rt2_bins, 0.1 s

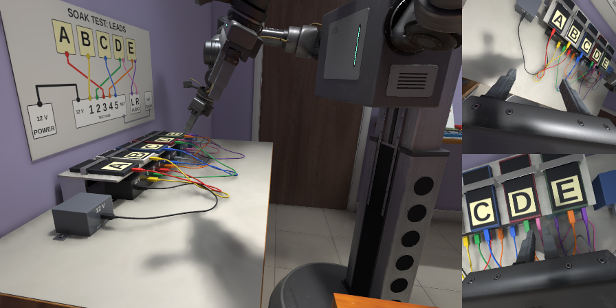R 592 -191 135, 49 -12 -86, -25 -97 0, 15. L 502 236 304, 39 -28 -88, 0 -95 31, 79. Base. Camera 515 772 321, -8 -95 -29, -100 8 2

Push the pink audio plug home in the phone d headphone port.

0 130 127 123 128 128 128 220 128 128 128 128 128 128 71 128 128 128
